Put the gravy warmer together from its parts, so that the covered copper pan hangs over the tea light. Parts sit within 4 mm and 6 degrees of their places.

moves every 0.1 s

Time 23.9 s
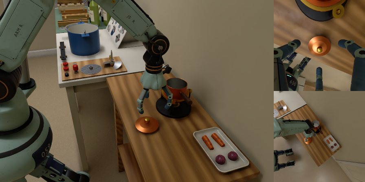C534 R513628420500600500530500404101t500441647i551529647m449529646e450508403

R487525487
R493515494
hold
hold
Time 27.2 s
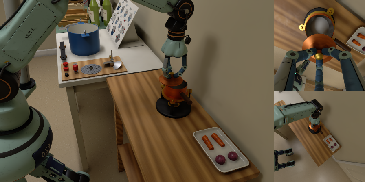C534 R535603442499600499530499405016t500484645i513508645m486508645e456514411

R526504526
R517510517501501499500
R508507509
hold
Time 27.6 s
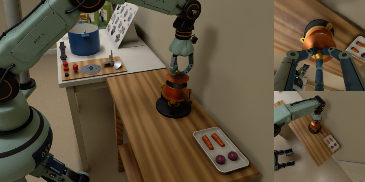C534 R541606448500600500529500404016t500484645i513508645m486508645e463523416

hold
hold
R500506500
R500512500i485490491
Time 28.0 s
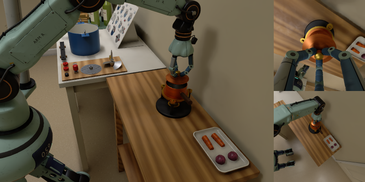C534 R541608448500600500529500404016t500484645i513508645m486508645e463523416

R500513500
R500511500
R500508500
R500506500
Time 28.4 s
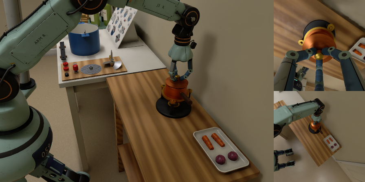C534 R541612448500600500529500404016t500484645i513508645m486508645e464525416

hold
hold
hold
Rt500507497i492495496m509494496
R500499500t500499500i499500500m501500500
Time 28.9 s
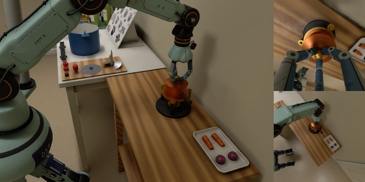C534 R541612448500600500529500404016t500484645i513508645m486508645e464525416

Rt500498500i502501500m498501500
Rt500496500i503502500m497502500
R500498500t500490500i510505500m491505500
R499496500t500478501i521512501m479512500
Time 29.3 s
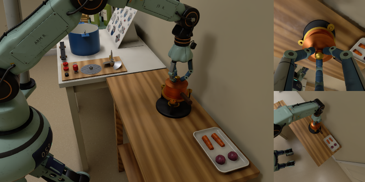C534 R541612448500600500529500404026t500478646i517510646m482510646e464525416

R495489498t500469501i528516501m472516501
R490481496m478513500
R478475492i513508500
R466473489
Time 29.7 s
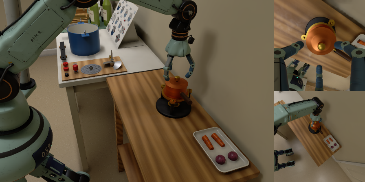C534 R536605446500600500529500404086t500448647i544525647m456525647e459518414

R459475486
R458481485t500499500
R463487487
R472492490
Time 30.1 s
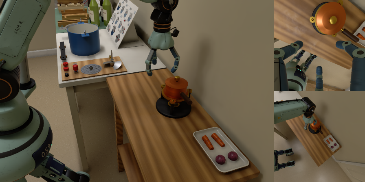C534 R519596440501600500529500404090t500447647i545527647m454527646e443504407

R485496495
hold
hold
hold
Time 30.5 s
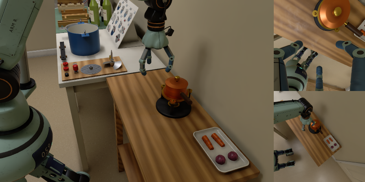C534 R515595439500600500529500404090t500447647i545527647m454527646e440502406

hold
hold
hold
hold
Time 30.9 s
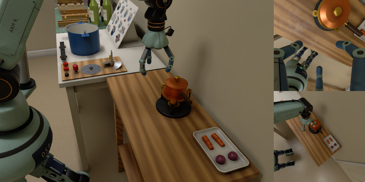C534 R515595439500600500529500404090t500447647i545527647m454527646e440502406

hold
hold
hold
hold
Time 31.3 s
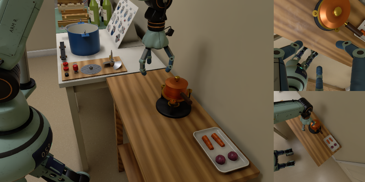C534 R515595439500600500529500404090t500447647i545527647m454527646e440502406

done
